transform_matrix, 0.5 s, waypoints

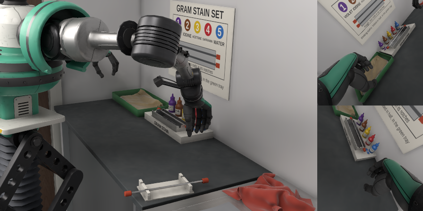R 407 -338 941, -4 -1 -100, 93 36 -4, 26, tips 15 26 124, 21 67 125, 4 67 125, -13 68 121, -28 69 110. L 517 211 1016, 16 -18 -97, -67 70 -24, 34, tips 15 -23 124, 21 -72 125, 4 -72 125, -13 -72 122, -27 -74 109. Base. Camera -574 -1107 1422, 70 65 -31, 69 -73 1
right matrix: -0.356 0.934 -0.037 0.407 0.935 0.356 -0.013 -0.338 0.001 -0.039 -0.999 0.941; gripper: 0.026; thumb: 0.015 0.026 0.124; index: 0.021 0.067 0.125; middle: 0.004 0.067 0.125; ring: -0.013 0.068 0.121; little: -0.028 0.069 0.110
left matrix: -0.720 -0.675 0.164 0.517 -0.694 0.697 -0.178 0.211 0.006 -0.242 -0.970 1.016; gripper: 0.034; thumb: 0.015 -0.023 0.124; index: 0.021 -0.072 0.125; middle: 0.004 -0.072 0.125; ring: -0.013 -0.072 0.122; little: -0.027 -0.074 0.109
base: 0.000 0.000 0.000

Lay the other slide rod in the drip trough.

right matrix: -0.703 0.711 -0.037 0.303 0.712 0.701 -0.046 -0.417 -0.007 -0.058 -0.998 0.938; thumb: 0.015 0.027 0.124; ring: -0.013 0.067 0.121
left matrix: -0.720 -0.675 0.163 0.517 -0.694 0.697 -0.178 0.211 0.006 -0.242 -0.970 1.016
